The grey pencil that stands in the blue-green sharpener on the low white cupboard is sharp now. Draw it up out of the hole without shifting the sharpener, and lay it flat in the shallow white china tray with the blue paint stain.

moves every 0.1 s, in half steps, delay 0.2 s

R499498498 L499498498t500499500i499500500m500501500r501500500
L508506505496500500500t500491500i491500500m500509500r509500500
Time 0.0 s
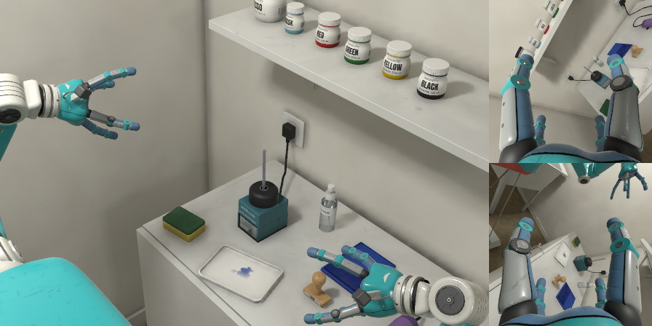C536 R542695432423537553548479585126t500427623i572500623m500572623r428500623e569719347 L448662514584531545544512411126t500573623i573500623m500427623r427500623e369708502

L522518516491500501500t500488500i488500500m500512500r512500500
L541534531484498501500t500489500i489500500m500511500r511500500
L557548540478498502500t500492500i489500500m500511500r511500500
L566556548475498502500t500494500i489500500m500511500r511500500
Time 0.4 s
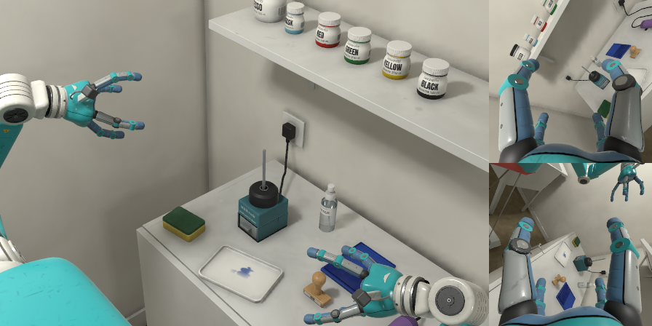C536 R542695431423537553548479585126t500427623i572500623m500572623r428500623e569719347 L454667517583534543544506410109t500561623i561500623m500439623r439500623e370708502

L570558550475496502500t500495500i489500500m500511500r511500500
L569558551473496503500t500495500i489500500m500511500r511500500e537504517
L569558551474496505500t500494500i489500500m500511500r511500500e545508518
L570558553474496505500t500492500i489500500m500511500r511500500e552508519
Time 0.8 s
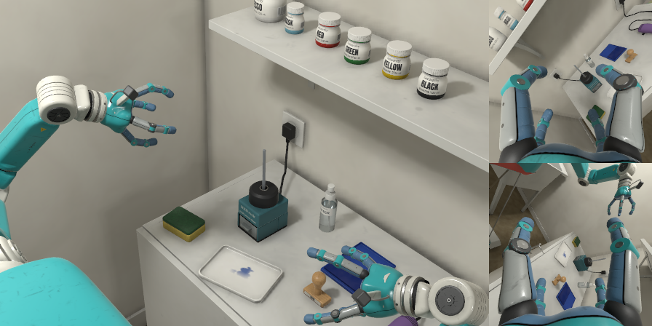C536 R542695431423537553548479585126t500427623i572500623m500572623r428500623e569719347 L469680528582544537546490412090t500554624i549500623m500451623r451500623e375708505

L570558553476494504500t500491500i488500500m500512500r512500500e559510517
L569560551474492505500t500491500i489500500m500511500r511500500e565514515
L570560550474492505500t500492500i495500500m500505500r505500500e571514514
L569560548474492507500t500488500i496500500m500504500r504500500e577508512
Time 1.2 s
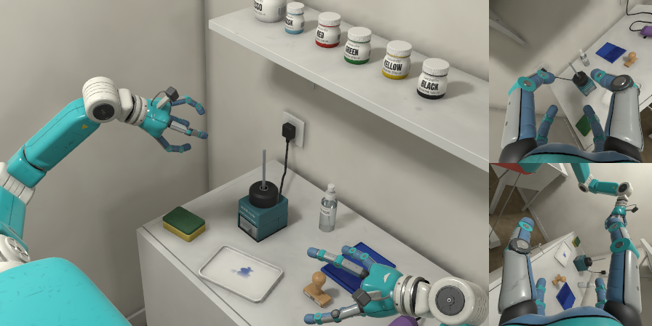C536 R542695431423537553548479585126t500427623i572500623m500572623r428500623e569719347 L485693539578554531550475417067t500544624i536500624m500464624r464500624e388710508

L571560547474492507500t500495499i491500498m500509498r509500498e581510507
L569560544472490508500t500484495i474500490m500526490r526500490
L567562538473488510500t500496499i496500499m500504499r504500499
L554552529475488509500t500499501i507500502m500493502r493500502
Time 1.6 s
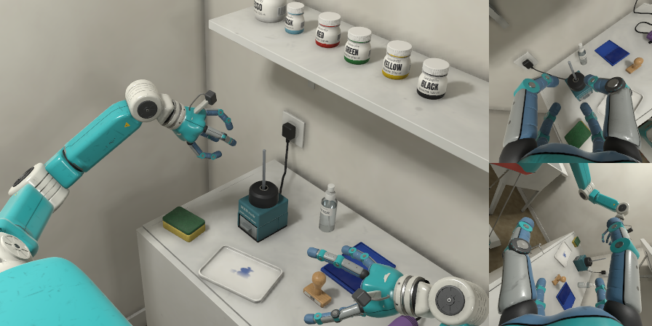C536 R542695431423537553548479585126t500427623i572500623m500572623r428500623e569719347 L501707549573564523557462427044t500533622i525500621m500475621r475500621e406712510

L537536517481490507500
L519518507489494505500
L506504501
hold
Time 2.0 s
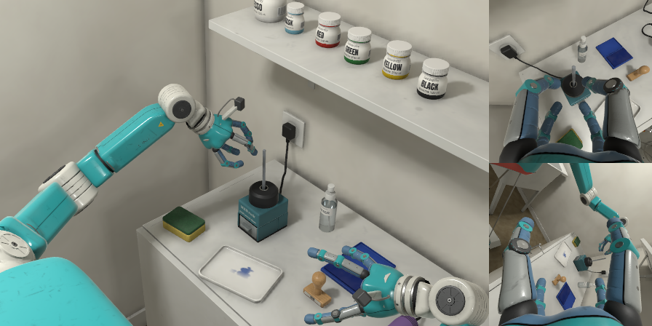C536 R542695432423537553548479585126t500427623i572500623m500572623r428500623e569719347 L510716553567572518564456437049t500532623i530500623m500470623r470500623e418710510

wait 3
L497494499
hold
L497494499
hold
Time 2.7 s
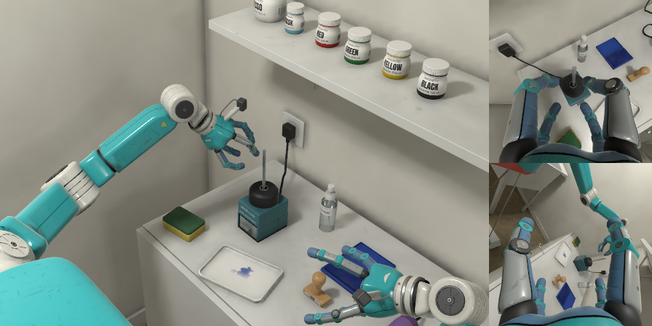C536 R542695432423537553548479585126t500427623i572500623m500572623r428500623e569719347 L510716553567572518564456437050t500532623i531500623m500469623r469500623e418710510

hold
hold
L512508497500498500500t500492500i492500500m500508500r508500500
L526520495499498498500t500493500i495500500m500505500r505500500
L532530498499498498500t500496498i494500498m500506498r506500498
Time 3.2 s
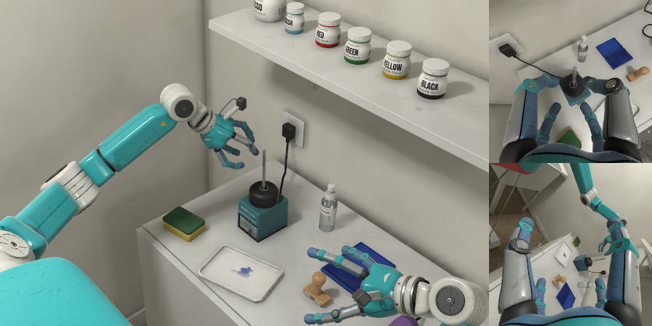C536 R542695431423537553548479585126t500427623i572500623m500572623r428500623e569719347 L511717553567572518564456437047t500530623i530500623m500470623r470500623e419710510

L533534503501498497500t500497500i497500500m500503500r503500500
L529530505501498497500t500496500i495500500m500505500r505500500
L527524504499498498500t500497501i497500501m500503501r503500501
L514510503t500496500i495500500m500505500r505500500
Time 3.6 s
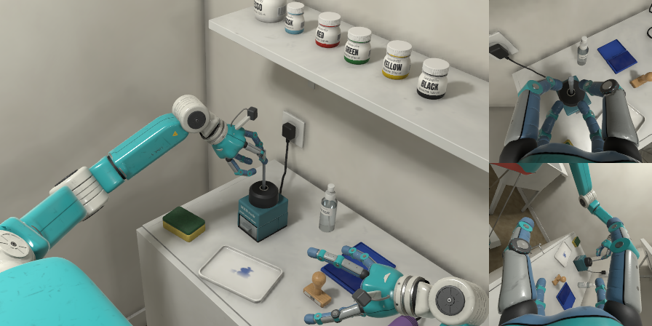C536 R542695432423537553548479585126t500427623i572500623m500572623r428500623e569719347 L518724554568571519565455439035t500524623i524500623m500476623r476500623e424713508

Lt500497499i495500498m500505498r505500498
L497496499t500498500i498500500m500502500r502500500
Lt500496500i496500500m500504500r504500500
Li497500501m500503501r503500501
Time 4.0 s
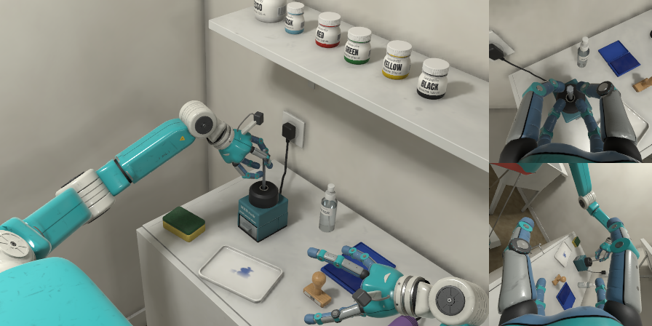C536 R542695431423537553548479585126t500427623i572500623m500572623r428500623e569719347 L520726554568571519565454439026t500520623i519500622m500481622r481500622e425713508

Lt500496500i496500500m500504500r504500500
Lt500496500i495500500m500505500r505500500
Lt500496500i495500500m500505500r505500500
Lt500496500i495500500m500505500r505500500
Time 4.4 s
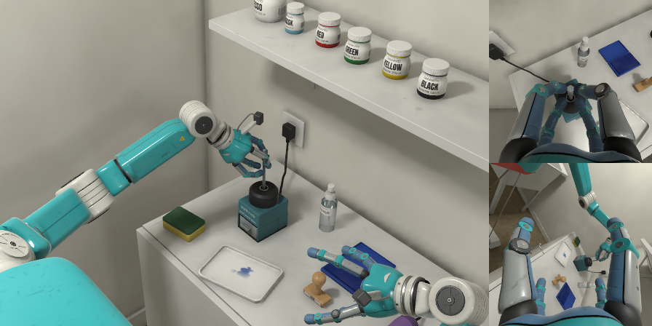C536 R542695431423537553548479585126t500427623i572500623m500572623r428500623e569719347 L520726554568571519565454439018t500516623i516500623m500484623r484500623e425713508

Lt500496500i495500500m500505500r505500500
Lt500496500i495500500m500505500r505500500
Lt500496500i495500500m500505500r505500500
Lt500499500i498500499m500502499r502500499
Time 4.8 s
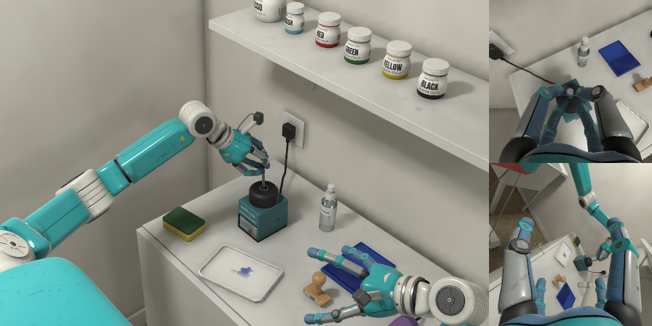C536 R542695431423537553548479585126t500427623i572500623m500572623r428500623e569719347 L520726554568571519565454439009t500511623i511500624m500489624r489500624e425713508

Lt500497498i494500497m500506497r506500497
Li494500496
Li495500497m500505497r505500497
hold
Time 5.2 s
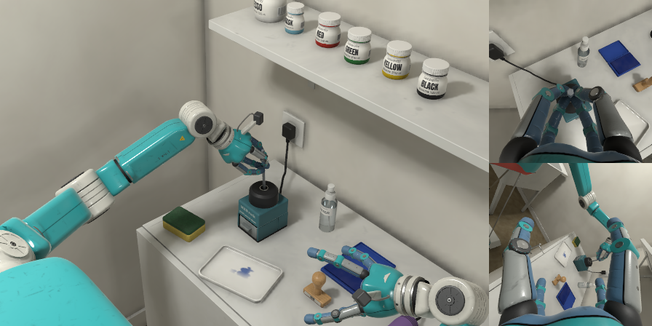C536 R542695432423537553548479585126t500427623i572500623m500572623r428500623e569719347 L520726554568571519565454439006t500511623i510500623m500491623r491500623e425713508

hold
L493484497m500504498
L487472494
L480466491
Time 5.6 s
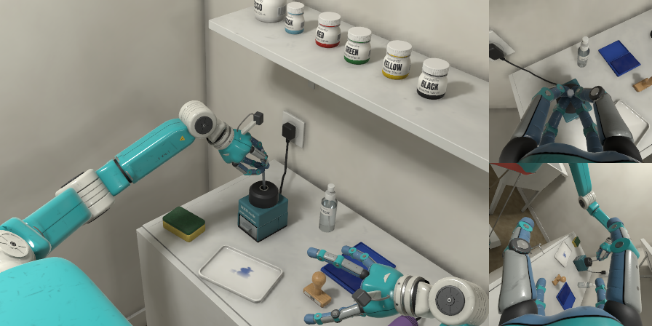C536 R542695432423537553548479585126t500427623i572500623m500572623r428500623e569719347 L520725554568571519565454439006t500510623i509500623m500491623r491500623e425713508

L477466491
L475468490
L473468491e483500504
L476470492
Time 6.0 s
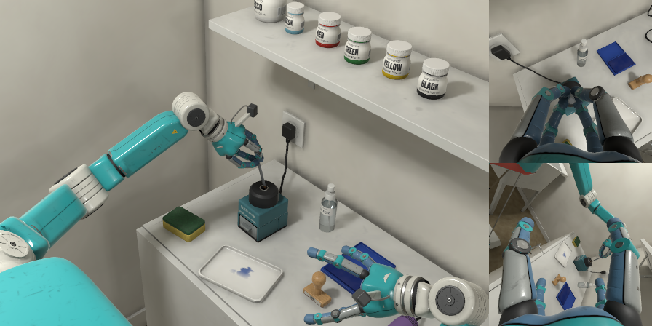C536 R542695432423537553548479585126t500427623i572500623m500572623r428500623e569719347 L514718552568571519565454439006t500510623i509500623m500491623r491500623e421711509

L481474493
L490482495
hold
hold
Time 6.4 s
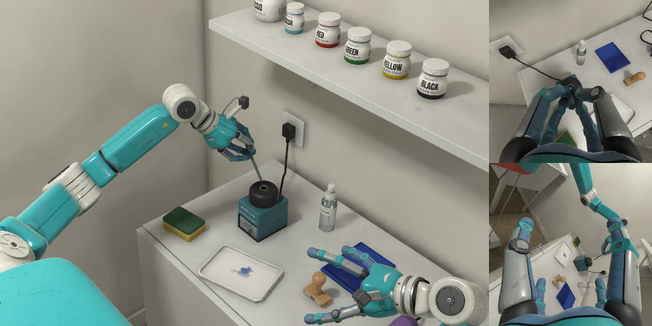C536 R542695431423537553548479585126t500427623i572500623m500572623r428500623e569719347 L511714551568571519565454439006t500510623i509500623m500491623r491500623e419710510

hold
hold
L500498478499504498500
L503500453499508498500
L506506427499510498500
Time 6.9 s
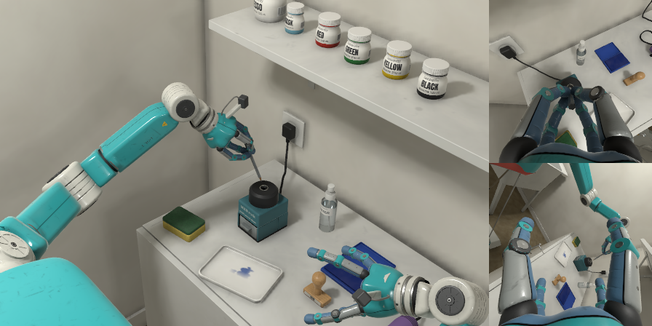C536 R542695432423537553548479585126t500427623i572500623m500572623r428500623e569719347 L511714550568571518564454439006t500510623i509500623m500491623r491500623e418711510

L508512409498512497500
L509526404498516497500
L509538406498516497500
L509554414496516498500i497501499r503501499
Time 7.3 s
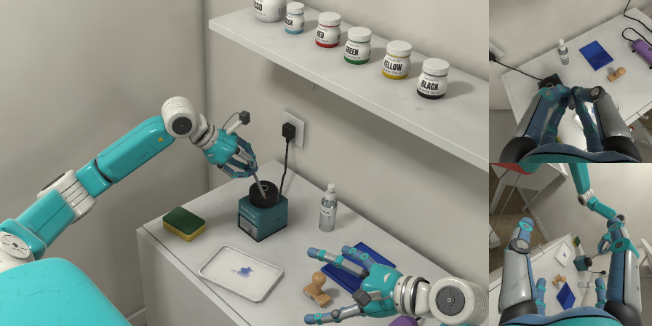C536 R542695431423537553548479585126t500427623i572500623m500572623r428500623e569719347 L513717532571569511557452434006t500510623i509500623m500491623r491500623e414717508

L508568424495516496500e487558475
L505580442498514497500e484560472
L503582460498512497500e483554473
L499570477497510499500e486540478
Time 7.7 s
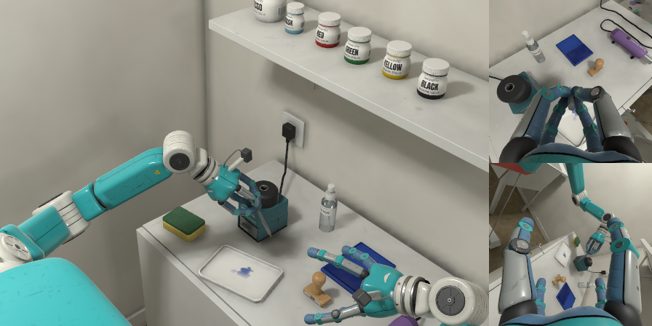C536 R542695431423537553548479585126t500427623i572500623m500572623r428500623e569719347 L514732516573568502549449429006t500510623i509500623m500491623r491500623e411729504

L500550488497508499500
L500524496i497501498r504501498
L499508498
hold
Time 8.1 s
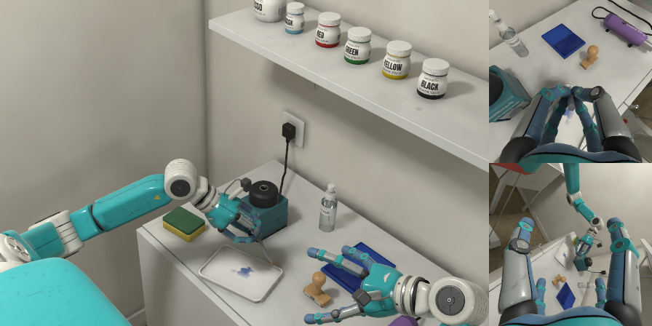C536 R542695432423537553548479585126t500427623i572500623m500572623r428500623e569719347 L515743512574567496544447427006t500510623i509500623m500491623r491500623e409735500

hold
L499510498
L499524498
L497528499
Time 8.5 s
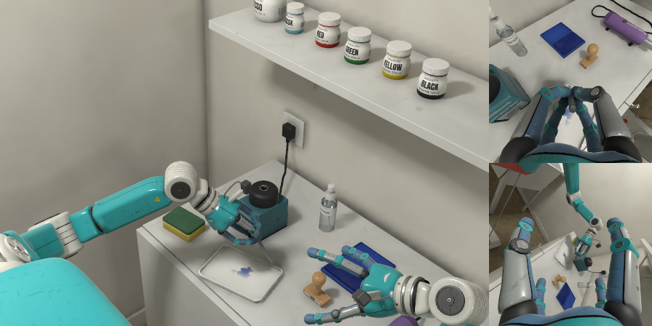C536 R542695431423537553548479585126t500427623i572500623m500572623r428500623e569719347 L515746512574567496544448427006t500510623i509500622m500491623r491500623e409735500

L491522501501498502500
L478520500502500503500
L466520498502500506500t500497498i498501499r504501498
L460526500500500507500
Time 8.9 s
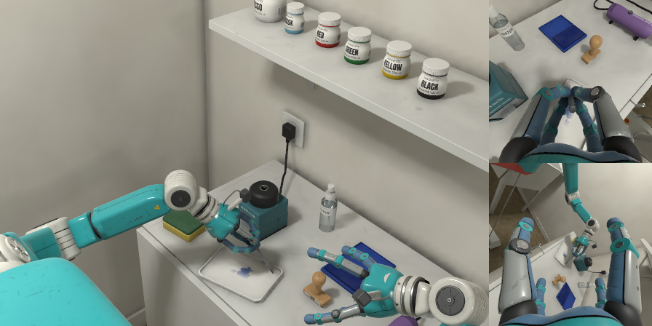C536 R542695431423537553548479585126t500427623i572500623m500572623r428500623e569719347 L513751512573568497545449427005t500510623i509500622m500491623r491500623e406737498

L462528501500500507500
L465534501500500507500
L469538501500500507500
L475540502502500506500
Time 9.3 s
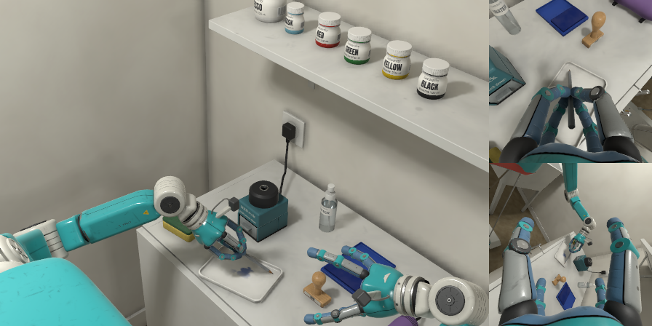C536 R542695431423537553548479585126t500427623i572500623m500572623r428500623e569719347 L505758513569572497548451427004t500509622i509500622m500491623r491500623e399738498

L479540501502500506500
L486532500499500506500
L490526499500500504500
L494520499500500504500
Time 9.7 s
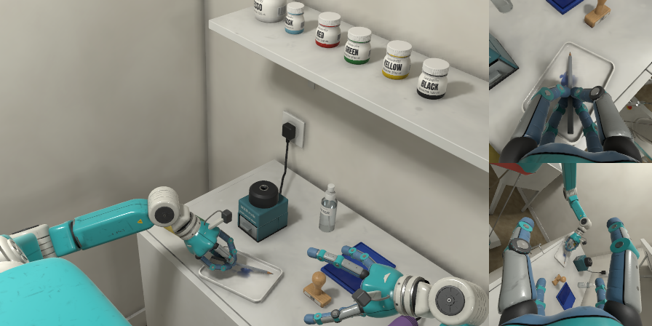C536 R542695431423537553548479585126t500427623i572500623m500572623r428500623e569719347 L501767513566575497550453427005t500509621i509500622m500491623r491500623e396740496

L497516499
hold
L497502499t500499500i497501499m500505497r505501497
hold
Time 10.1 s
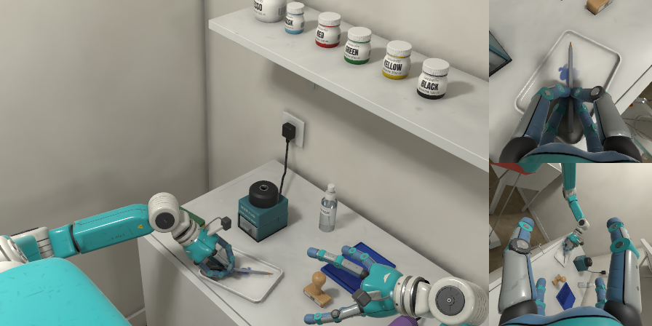C536 R542695431423537553548479585126t500427623i572500623m500572623r428500623e569719347 L500770513565576497551454427005t500509621i509500623m500490623r491500623e396741495

hold
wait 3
L502498499
hold
hold
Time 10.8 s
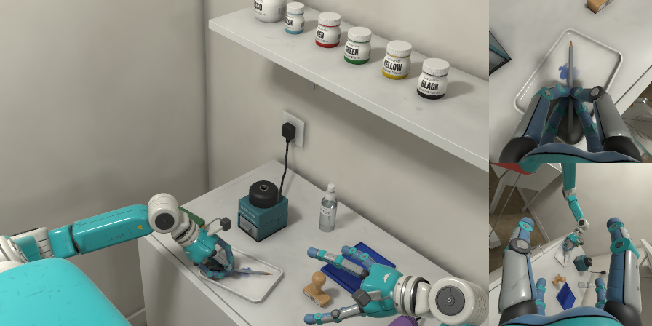C536 R542695431423537553548479585126t500427623i572500623m500572623r428500623e569719347 L500770513565576497551454427005t500509622i510500623m500491623r491500623e396741495

L499498498
hold
Lt500499500i498500500m500503499r503500499
L499496498t500499500i499500500m500501500r501500500
Lt500502500i502500500m500498500r498500500
L500494500t500503500i503500500m500497500r497500500
Lt500501500i501500500m500500499r500500499
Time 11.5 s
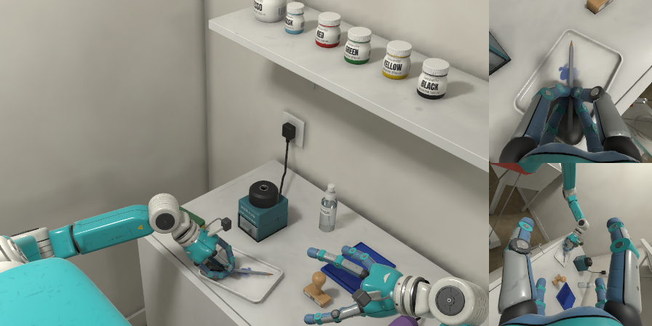C536 R542695431423537553548479585126t500427623i572500623m500572623r428500623e569719347 L500770513565576497551454427006t500510622i510500623m500490623r490500623e396741495

Lt500501500i501500500m500499500r499500500
L497496499t500506500i507500500m500493500r492500500
Lt500507501r492500500
L499496498t500506501
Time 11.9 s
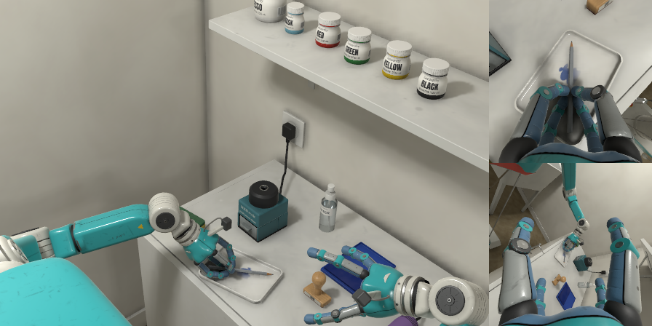C536 R542695431423537553548479585126t500427623i572500623m500572623r428500623e569719347 L500770513564576497551454427010t500511622i512500623m500488623r489500623e396740495

Li504500500m500496500r495500500
Lt500502500m500496500r496500501
Lt500501500m500496501r496500501
L497490499t500504500i504500500m500492501r492500501
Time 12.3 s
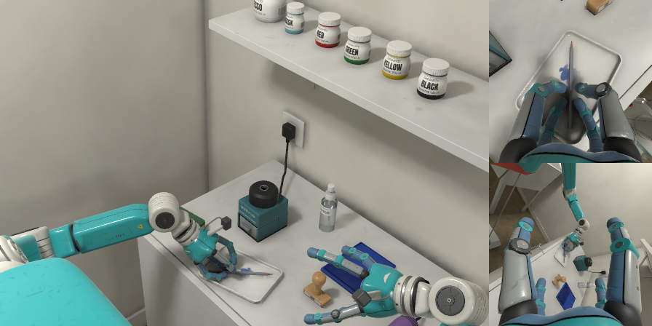C536 R542695431423537553548479585126t500427623i572500623m500572623r428500623e569719347 L500770513565576497551454427023t500518623i519500623m500483622r482500622e396740495

L497478499m500492501r491500501e503498501
L496458500501498497500t500508500i508500500m500490500r489500500
L489438498501494494500t500515500i515500500m500486500r486500500
L479426497501490490500t500522500i522500500m500480500r481500500
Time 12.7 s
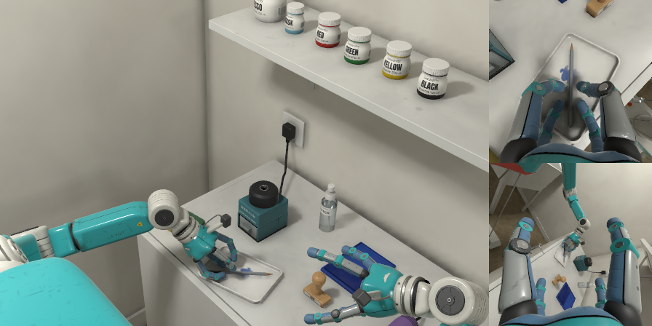C536 R542695432423537553548479585126t500427623i572500623m500572623r428500623e569719347 L499765513565576498551454427035t500523623i523500623m500475623r474500623e396740496

L470422498501486487500t500522500i523500500m500480500r480500500
L464426499500484486500t500514500i516500500
L462428501500486488500
L464440499499492491500e468488499
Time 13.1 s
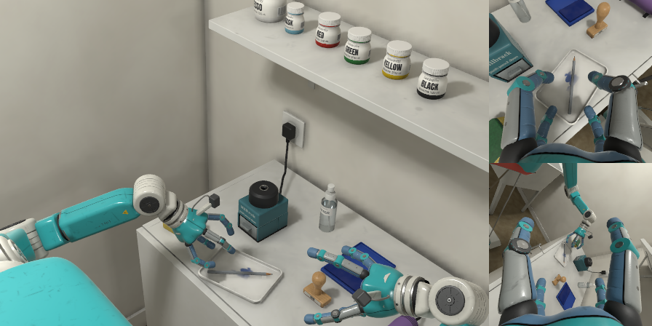C536 R542695431423537553548479585126t500427623i572500623m500572623r428500623e569719347 L494750513571570505554450432079t500547623i546500623m500454623r454500623e388736497

L471454500500496496500e478490500
L483470499m500499500
L493486500
hold
